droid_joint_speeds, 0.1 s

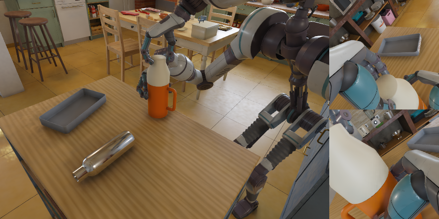R joints 34 35 9 128 77 -63 49, 611 -193 113, 3 92 -40, 100 -4 -1, 87, tips 23 6 154, 29 116 157, 6 111 155. L joints 165 10 -112 111 90 -63 92, 615 -187 270, -1 0 -100, -99 15 1, 49, tips 22 -22 154, 34 -92 155, 9 -90 155. Torso joints 378. Base. Camera 922 501 581, -36 -72 -60, -91 41 5

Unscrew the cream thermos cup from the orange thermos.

[0.00, 0.00, 0.01, 0.02, 0.01, 0.00, 0.01, 0.39, 0.000, 0.000, 0.000, 0.000, 0.000, 0.000, 0.000, 0.000, 0.000, -0.58, -0.29, 0.59, -0.41, 0.07, -1.69, 1.50, 0.71, 0.000, 0.000, 0.000, 0.000, 0.000, 0.000, 0.000, 0.000, 0.000, -0.003, 0.000, 0.000, 0.00]
